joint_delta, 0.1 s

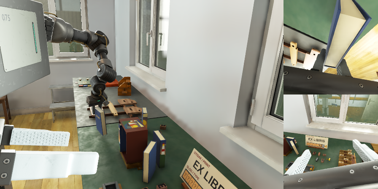R joints -25 49 57 137 -61 4 -115, 409 -425 470, 84 46 -30, 53 -81 24, 110. L joints 73 64 -127 121 -74 -36 -84, 235 509 142, -15 38 -91, -85 -52 -7, 27. Torso joints 863. Camera 494 -650 611, 1 96 -29, 100 -1 2

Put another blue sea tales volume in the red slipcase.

R500500500500500500500500 L503462515555468493690473
